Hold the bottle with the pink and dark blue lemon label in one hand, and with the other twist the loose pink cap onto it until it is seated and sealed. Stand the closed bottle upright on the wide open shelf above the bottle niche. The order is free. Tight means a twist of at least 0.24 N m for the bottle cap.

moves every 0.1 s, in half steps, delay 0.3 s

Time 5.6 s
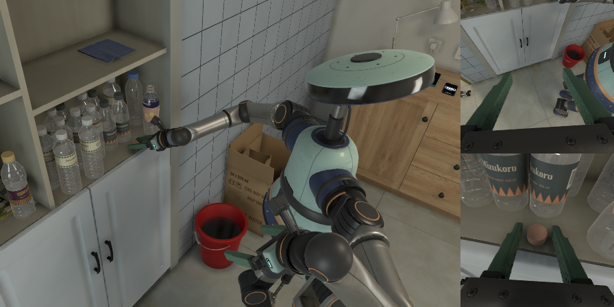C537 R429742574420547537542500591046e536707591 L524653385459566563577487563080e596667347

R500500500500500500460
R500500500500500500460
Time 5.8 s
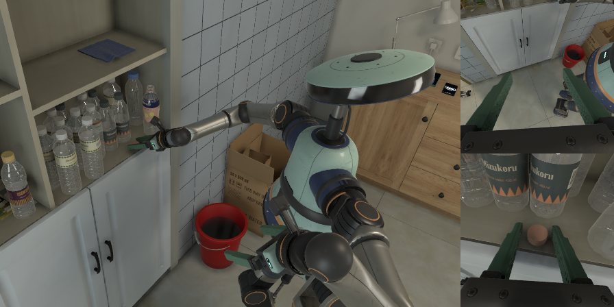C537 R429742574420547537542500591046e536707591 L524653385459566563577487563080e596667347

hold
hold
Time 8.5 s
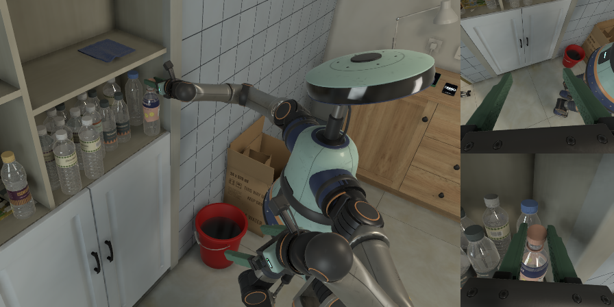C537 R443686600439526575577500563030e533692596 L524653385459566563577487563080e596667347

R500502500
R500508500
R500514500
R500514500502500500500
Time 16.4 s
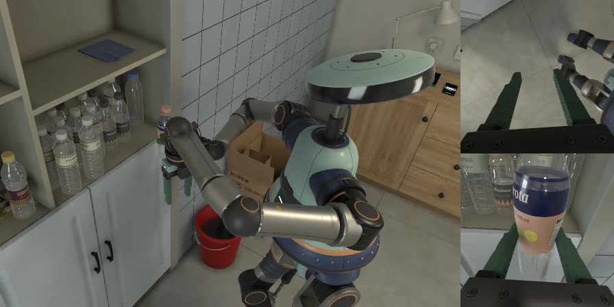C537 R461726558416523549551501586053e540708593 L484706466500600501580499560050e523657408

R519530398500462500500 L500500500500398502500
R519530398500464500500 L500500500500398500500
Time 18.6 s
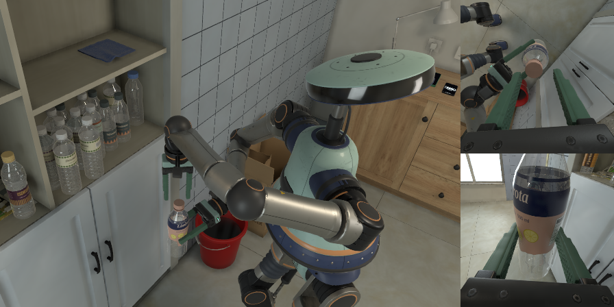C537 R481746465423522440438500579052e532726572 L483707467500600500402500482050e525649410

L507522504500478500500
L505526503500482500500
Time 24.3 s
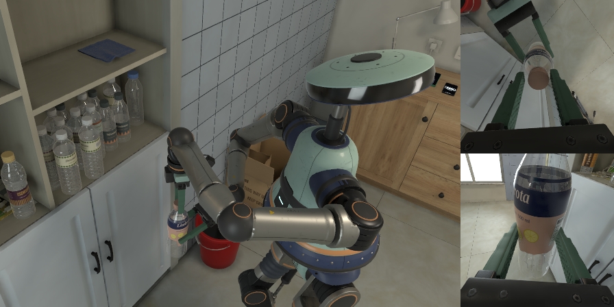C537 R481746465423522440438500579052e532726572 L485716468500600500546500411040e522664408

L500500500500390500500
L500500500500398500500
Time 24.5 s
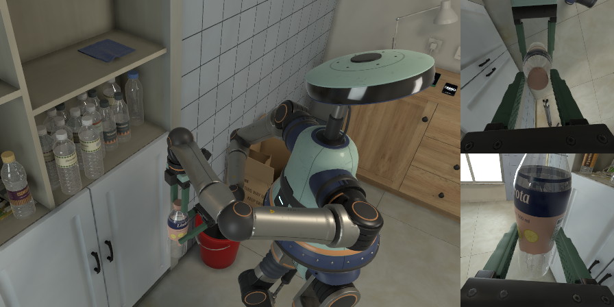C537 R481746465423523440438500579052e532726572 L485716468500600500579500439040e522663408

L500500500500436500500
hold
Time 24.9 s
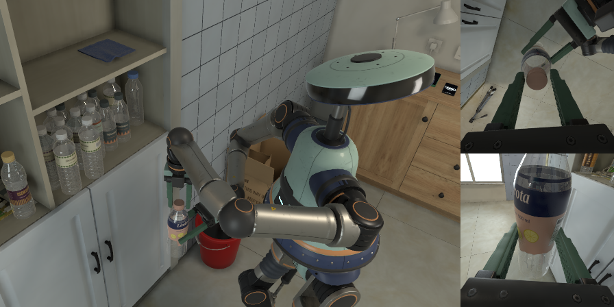C537 R481746465423522440438500579052e532726572 L485716468500600500599500510040e522661408

hold
hold
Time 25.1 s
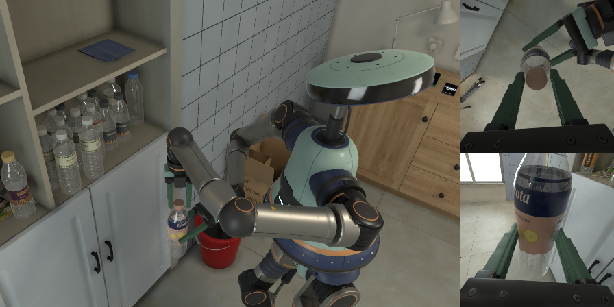C537 R481746465423522440438500579052e532726572 L485716468501600500599499515040e522661408

hold
hold
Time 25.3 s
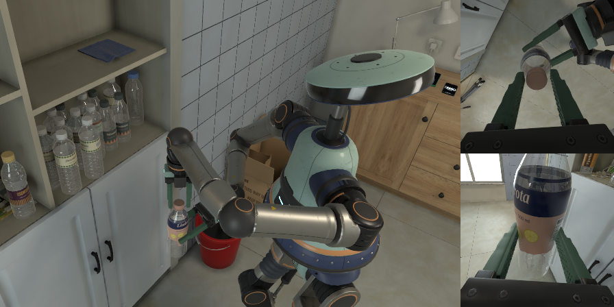C537 R481746465423522440438500579052e532726572 L484716468500600500599500515032e522661408

hold
L500500500500538500500
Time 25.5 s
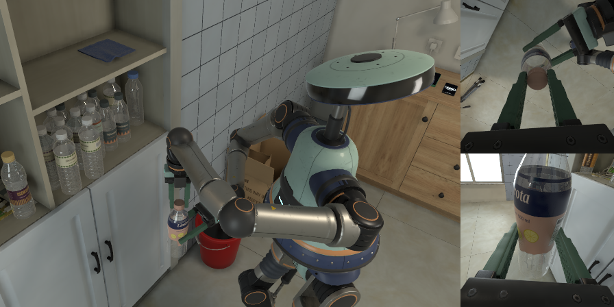C537 R481746465423522440438500579052e532726572 L484716468500600500599500515030e522661408

L500500500500578500500
L500500500500592500500
L500500500500590500500
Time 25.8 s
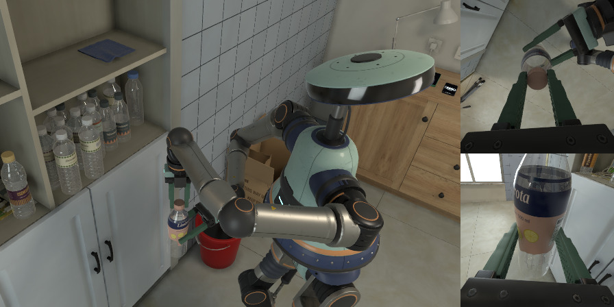C537 R481746465423522440439500579052e533726572 L484716468500600500599500512030e522662408

L500500500500592500500
L500500502502594499500
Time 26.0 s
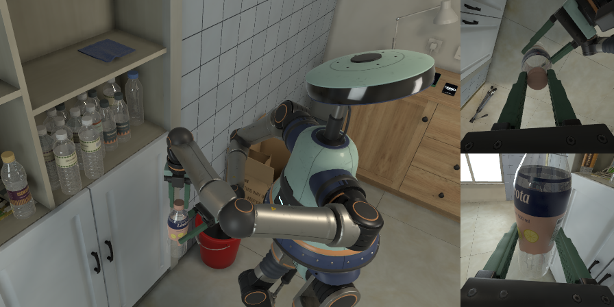C537 R481746465423522440439499579052e532726572 L485716468500600500598500478030e522662408

L500500502502590499500
L500500502502592500500
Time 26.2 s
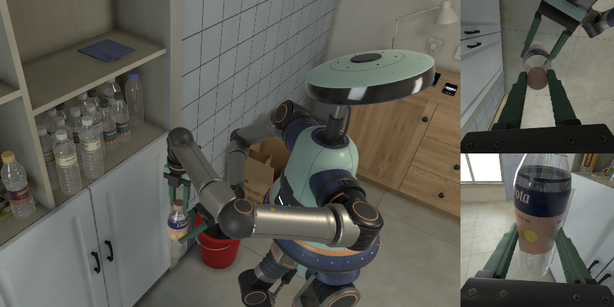C537 R480746465423523440439499579052e532726572 L485716468500600499584499446030e522663408

L500500502502592500500
L500500502502592499500
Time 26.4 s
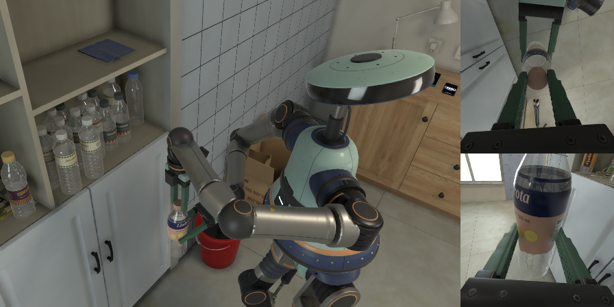C537 R480746465423523440439499579052e532726572 L485716468500600499562499421030e522663408

L500500502504580499500
L499500504504570499500
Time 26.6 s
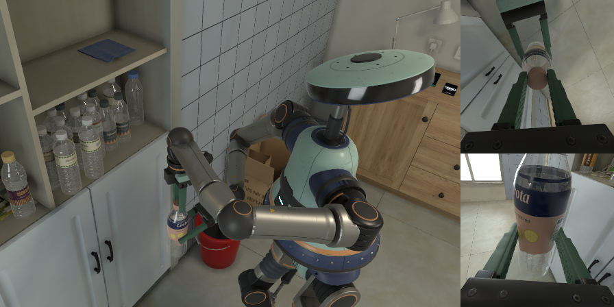C537 R480746465423523440439500579052e532726572 L485716468500600498531498405030e522664408

L501500504504560499500
L501498504504548499500
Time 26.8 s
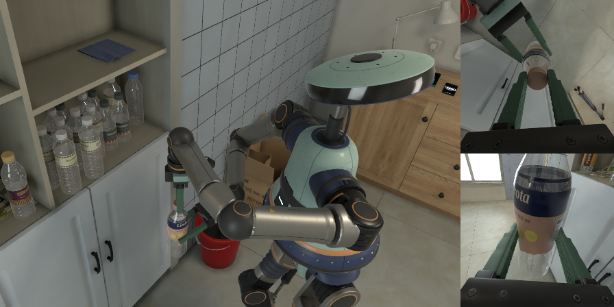C537 R480746465423523441439500579052e532726572 L484716468500600498499498400030e522664408

L501498504504530499500
hold
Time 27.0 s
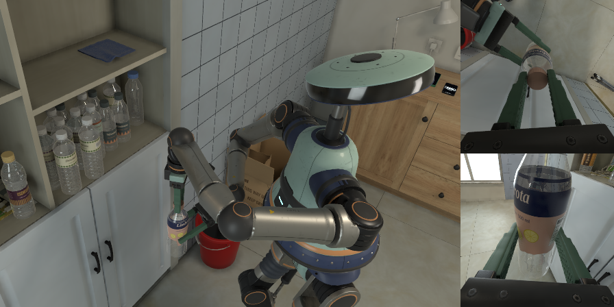C537 R480746465423523441439500580052e532726571 L484717468499600498476498403030e522665408

L501498504505506497500
hold
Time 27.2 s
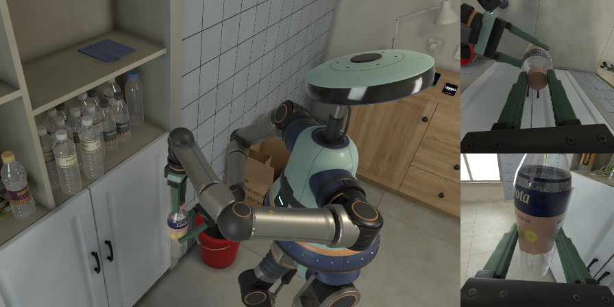C537 R480746466422523442440500580052e532726571 L484716468499600498462498408030e522665408

hold
L501500504504502499522
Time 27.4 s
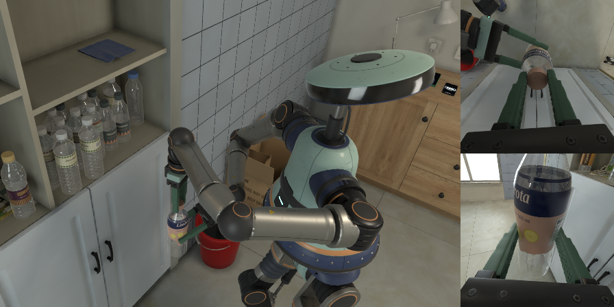C537 R480746465422523442440500580052e532726571 L484716468499600498460498408030e522665408

hold
hold
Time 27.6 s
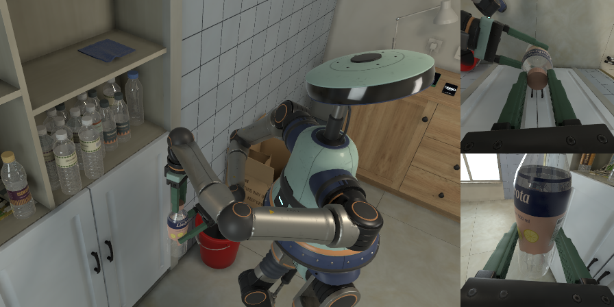C537 R480746466422523442440500580052e532726571 L484716468499600498460498409030e522665408

L500500498
L500496498
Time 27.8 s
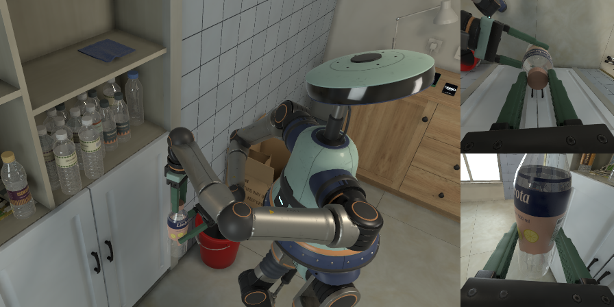C537 R481746465423523440439500579052e532726572 L484716468499600499459499409041e522665408

L500484498
L503474495502500500500
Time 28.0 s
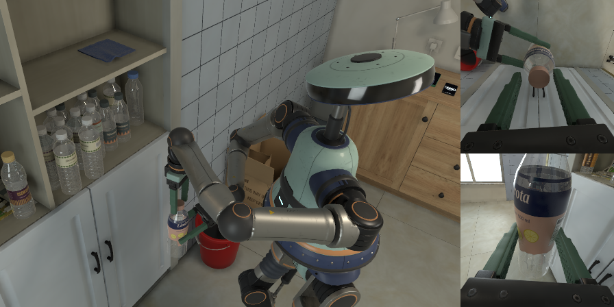C537 R481746465423522440438500579052e532726572 L484716468499600500459500409052e522665408

L511472480507500506500
R500498502 L518480461514500512500
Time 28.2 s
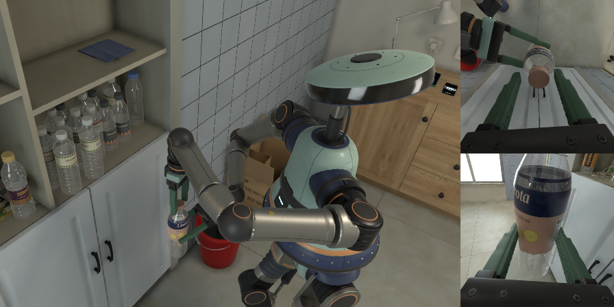C537 R481746465423522440438500579052e532726572 L485716468500600500459500409052e522664408

R495488505500502500500 L524496442523500516500
R486472513500506500500 L531512431526502519500
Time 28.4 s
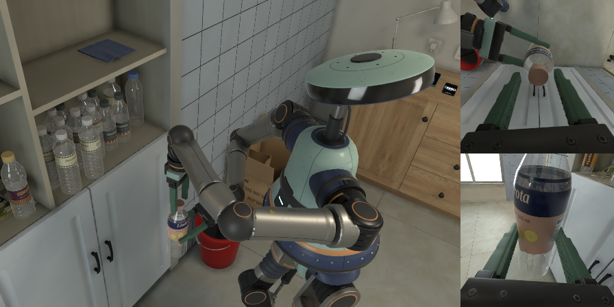C537 R481746465423522440438500579052e532726572 L485713467499600501459501409052e523663404

R473448524500510500500 L534518426528502519500
R465428535500514500500 L536520427528500519500
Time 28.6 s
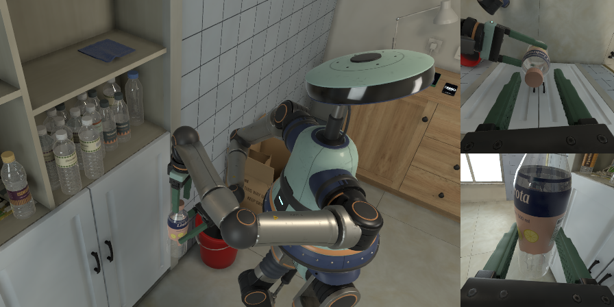C537 R480746465423523440439500579052e532726572 L487711462493599508458504409052e526665392

R461416540500516500500 L536520427528500519500
R459412541500518500500 L536518428528502521500
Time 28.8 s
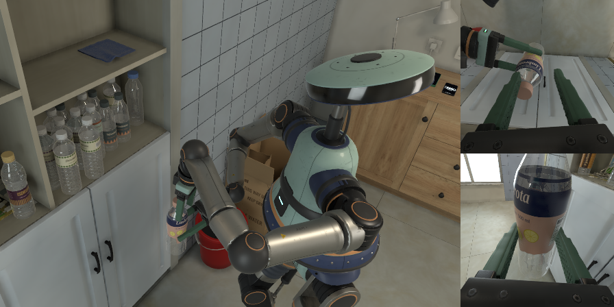C537 R478742467422523442441500581052e531724573 L491712455486597518457510410052e534669378

R459410543502518500500 L536516428528502521500
R459410543502518500500 L534516428526500519500
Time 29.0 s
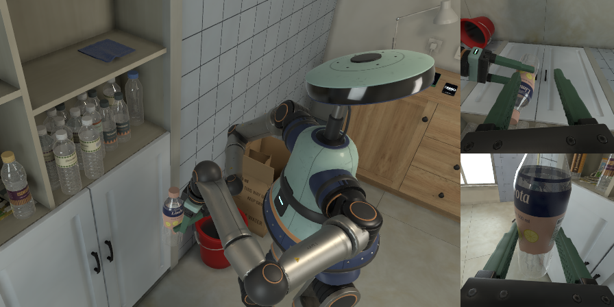C537 R474733471419523447445500584052e528720575 L495715447478593529456517412052e545675365

R459412543500518500500 L526512445519500513500
R459412543500518500500 L517508463512500509500
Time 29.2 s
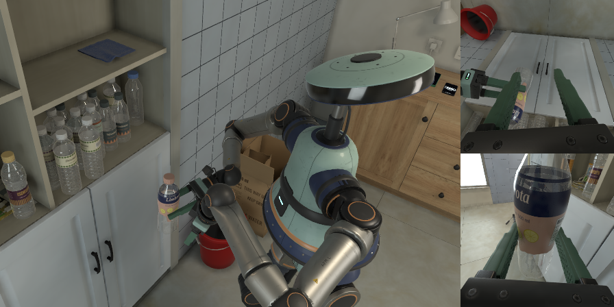C537 R470723476415523452451500587052e524716575 L499716439471588539454522414052e559679355

R459412543500518500500 L507504481507500504500
R459412543500518500500
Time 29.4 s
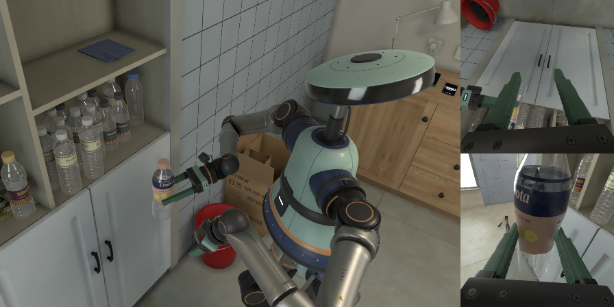C537 R465713481412523458457499590052e521712576 L502718431465581546452527416052e572681350

R459412543500518500500 L500500500500500500500
R459410543500518500500
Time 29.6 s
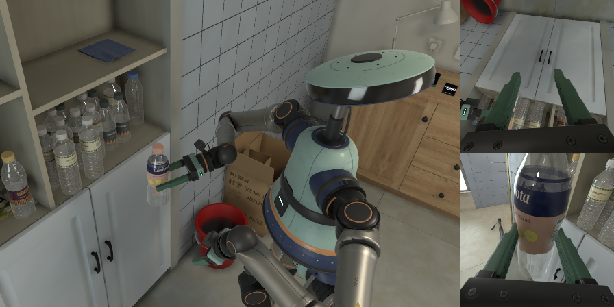C537 R461704485410523464463500593052e517708575 L504719428463578550451529418052e577681349

R459410541500518500500
R459410541500518500500
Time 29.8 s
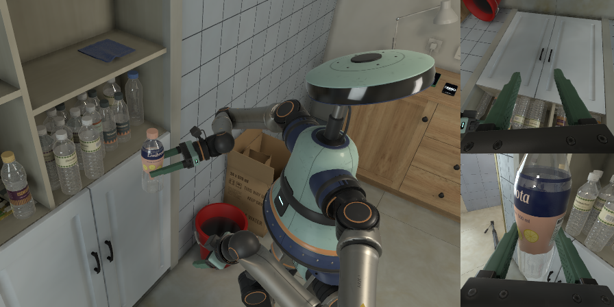C537 R456694490407523470469500595052e514703575 L504719428463578550451530418052e577681349

R459410543500518500500
R460410544500518500500
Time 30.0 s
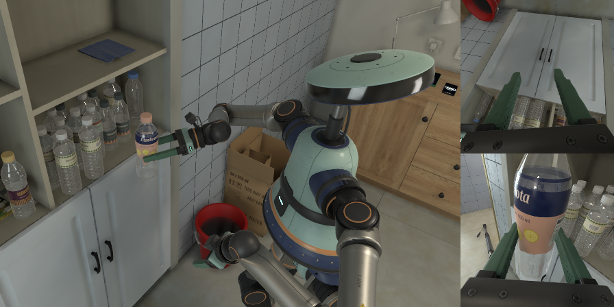C537 R452684495406523476476500597052e511698573 L504718428462578550451529418052e577681349

R460410544500518500500
R460410544500518500500
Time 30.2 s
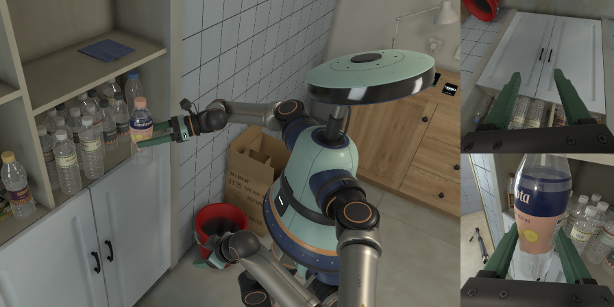C537 R447674499404524483482500598052e508693571 L504719428463578550451529418052e577681349

R460410544500518500500
R460410544502518500500
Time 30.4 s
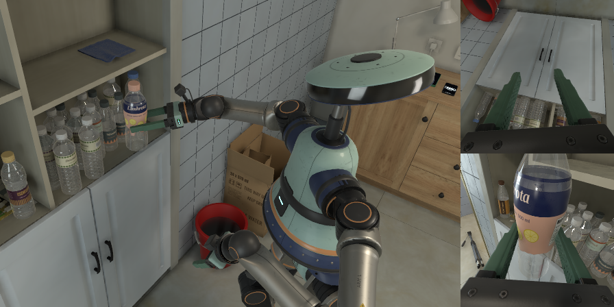C537 R443665504403524489489500599052e505688569 L504719428463578550451529418052e577681349

R461410542501516502500
R461412542500516502500
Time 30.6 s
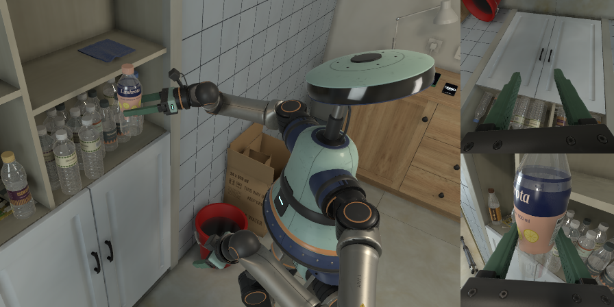C537 R438655509403524496496500600052e503682567 L504719428463578550451529418052e577681349

R459420543500518500500
R458434545500516500500
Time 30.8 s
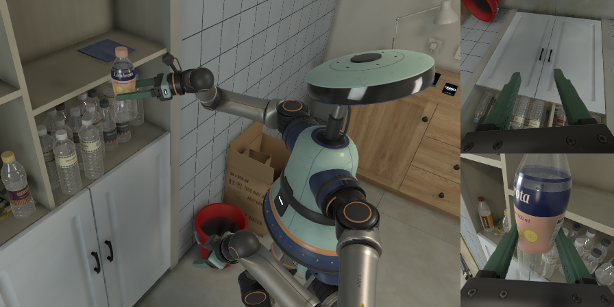C537 R434645514403525503502499600052e501676564 L504719428463578550451529418052e577681349

R453454548500514502500
R448478551500510502500 L500500500
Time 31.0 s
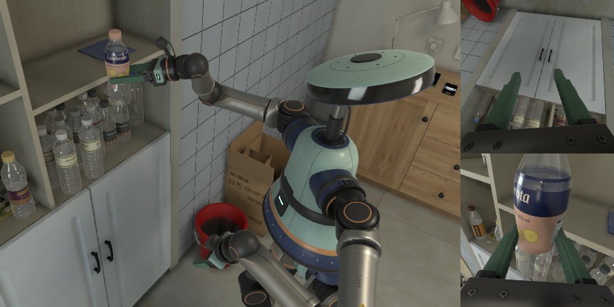C537 R429636519403525508509500600052e500670561 L504719428463578550451529418052e577681349

R445494550501508502500
R445500550501510502500
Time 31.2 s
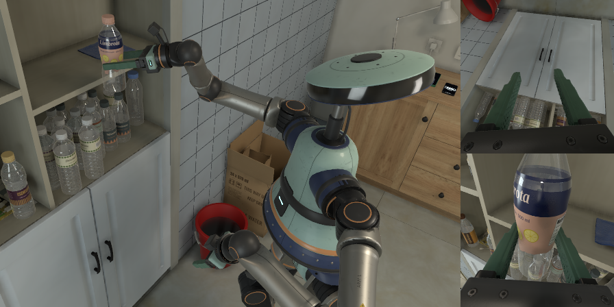C537 R424629524404525514515500599052e499666560 L504719428463578550451529418052e577681349

R445502550500510502500
R445502550500508500500
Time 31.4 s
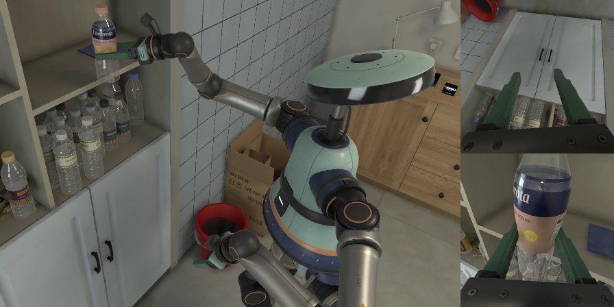C537 R419628529405525518518500598052e500665560 L504719428463578550451529418052e577681349

R449502549500508500500
R452502546500508502500
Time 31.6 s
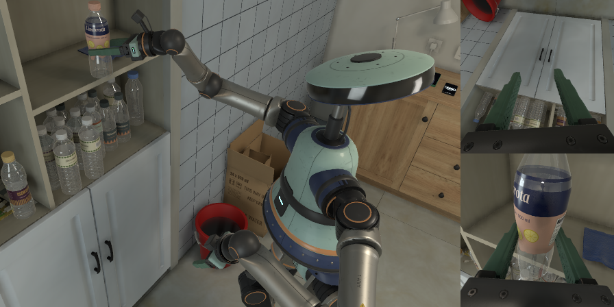C537 R412628535405525521522499598052e500665560 L504719428463578550451529418052e577681349

R463502532500506502500
R476500521
